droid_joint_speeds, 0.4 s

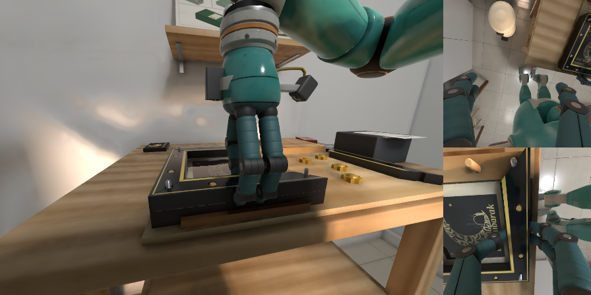R joints 101 63 -59 141 94 -95 -70, 331 -126 843, 0 0 -100, -99 17 0, 29, tips 0 -22 143, 12 24 146, -12 24 146. L joints 149 83 -76 120 -50 103 -15, 358 192 1070, 0 0 -100, 0 -100 0, 126, tips 0 75 145, 12 -74 147, -12 -74 147. Torso joints 356. Base. Camera 177 -35 929, 91 -36 -22, -37 -93 0

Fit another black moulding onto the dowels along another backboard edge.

[0.07, 0.02, 0.06, 0.01, 0.12, -0.03, 0.03, 0.82, 0.000, -0.087, 0.045, 0.000, 0.078, 0.030, 0.000, 0.075, 0.028, 0.01, 0.00, 0.00, 0.01, 0.01, 0.00, 0.01, 0.00, 0.000, 0.000, 0.000, 0.000, 0.000, 0.000, 0.000, 0.000, 0.000, 0.000, 0.000, 0.000, 0.000]
